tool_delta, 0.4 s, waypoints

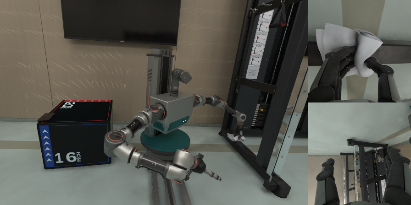R 321 585 723, 70 57 43, -53 0 85, 126, tips 0 -76 145, 23 74 147, 0 74 147, -23 74 147. L 964 821 1550, 1 99 -13, 6 -13 -99, 16, tips 0 17 145, 23 -15 147, 0 -17 147, -23 -14 147. Base. Camera 944, 2 29 96, 100 -6 0

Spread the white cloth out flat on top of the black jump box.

R499500500t500500500i500500500m500500500r500500500 L501557509499501500497t500497499i500501499m500502499r500499500 B500500500
